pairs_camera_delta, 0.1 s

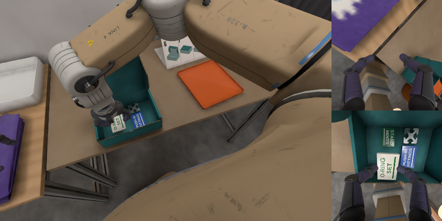R -180 41 562, -7 37 93, 93 -31 19, 42, tips 0 -28 145, 0 31 146. L -461 130 439, -5 14 99, 34 -93 15, 60, tips 0 39 146, 0 -38 146. Base. Head -34 57. Camera 589, 0 -54 -84

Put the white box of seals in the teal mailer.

R: position x=-2 y=+14 z=+34 rotation rx=+0.3 ry=-0.6 rz=+0.2 grip=-15 thumb thumb_x=+0 thumb_y=+28 thumb_z=-11 index index_x=+0 index_y=-42 index_z=-19 | L: position x=+1 y=-1 z=+0 rotation rx=+0.0 ry=+0.0 rz=+0.0 grip=-1 thumb thumb_x=+0 thumb_y=+0 thumb_z=+0 index index_x=+0 index_y=+0 index_z=+0 | base forward=+0 left=+0 turn_left=+0.0
